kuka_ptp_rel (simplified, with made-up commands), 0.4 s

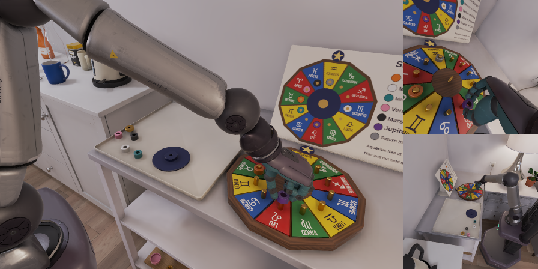R joints -7 25 -47 105 27 22 -8, 498 -275 72, -1 0 -100, 71 -71 0, 20, tips 15 29 125, 24 63 126, 6 65 125, -10 41 59, -21 40 54. Torso joints 470. Base. Camera 133 -420 462, 56 62 -55, 73 -69 -3

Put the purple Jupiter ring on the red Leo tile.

PTP_REL {A1 2.36, A2 -0.02, A3 2.44, A4 0.50, A5 1.75, A6 -1.12, A7 -1.69}
GRIP(4.9)
